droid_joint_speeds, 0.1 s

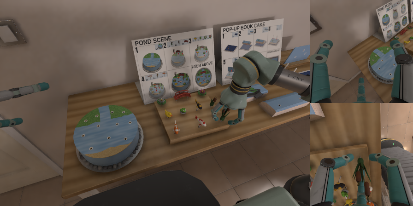R joints 55 77 -57 117 -134 113 41, 380 -420 67, 0 0 -100, -77 64 0, 44, tips 0 -30 147, 26 15 147, -26 15 147. L joints 59 65 -32 143 -139 84 -54, 468 204 308, 76 -46 -47, -36 -89 28, 142, tips 0 82 147, 71 -41 147, -71 -41 147. Torso joints 382. Base. Head -19 46. Camera 101 -26 558, 65 -22 -72, -32 -95 0

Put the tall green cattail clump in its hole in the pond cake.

[-0.01, 0.00, 0.00, 0.00, 0.00, -0.01, 0.00, 0.70, 0.000, 0.027, 0.000, -0.027, -0.015, 0.000, 0.020, -0.005, -0.004, 0.00, 0.00, 0.00, 0.00, 0.00, 0.00, 0.00, 0.00, 0.000, 0.000, 0.000, 0.000, 0.000, 0.000, 0.000, 0.000, 0.000, 0.000, 0.000, 0.000, 0.00, 0.00, 0.00]
